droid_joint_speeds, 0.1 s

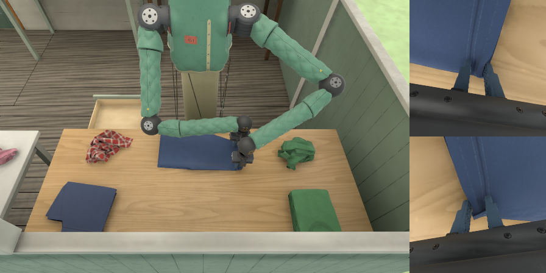R joints 47 6 -83 102 47 -103 89, 506 221 836, 0 -8 -100, 0 -100 8, 25. L joints 71 51 -103 111 69 -65 -115, 647 221 837, 0 -8 -100, 0 100 -8, 23. Torso joints 816. Base. Camera 1342 20 2116, -57 1 -82, 1 100 1

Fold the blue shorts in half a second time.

[0.00, 0.03, 0.00, 0.04, -0.02, 0.01, 0.00, 0.82, 0.00, -0.01, 0.00, 0.00, 0.00, 0.00, 0.01, 0.82, 0.000, 0.000, 0.000, 0.00]
